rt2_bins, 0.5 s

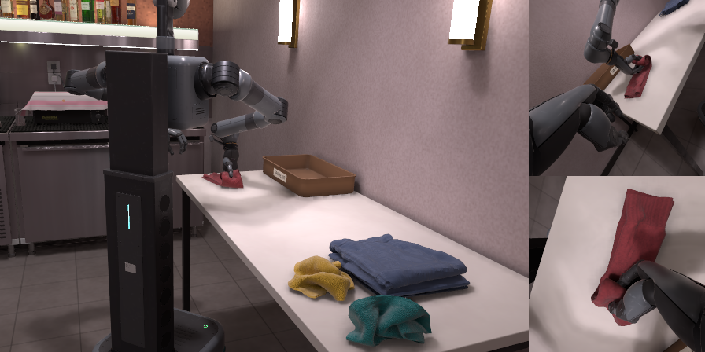R 372 -101 844, -73 -57 -38, 30 23 -92, 6, tips 17 35 123, 24 57 124, 6 59 123, -13 54 121. L 453 228 904, 6 -19 -98, -28 94 -20, 28, tips 17 -25 124, 26 -69 125, 6 -69 124, -15 -69 121. Base. Camera -1388 -1015 1367, 89 38 -25, 40 -91 4

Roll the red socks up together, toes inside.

0 133 133 125 154 97 130 211 127 114 132 130 138 130 128 134 130 127 136 128 128 128 128 128 128 128 181 128 128 128 128 128 128 128 128 128 128 128 128 128 128 128
